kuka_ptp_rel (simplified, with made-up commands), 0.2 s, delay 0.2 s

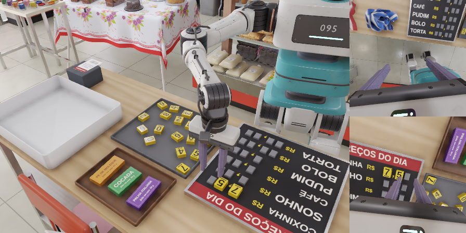R joints 89 33 -90 65 89 -89 42, 587 -251 911, 0 0 -100, -16 -99 0, 44. L joints 130 45 -82 122 -45 103 -95, 267 158 1159, 0 0 -100, 0 -100 0, 128. Torso joints 357. Base. Camera 1171 -112 1573, -73 -31 -61, -36 93 -5

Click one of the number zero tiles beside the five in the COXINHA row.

R: PTP_REL {A1 -0.52, A2 7.59, A3 0.93, A4 3.93, A5 -0.44, A6 -0.43, A7 -12.60}
L: PTP_REL {A1 0.02, A2 -0.08, A3 0.00, A4 -0.03, A5 0.02, A6 -0.01, A7 0.04}
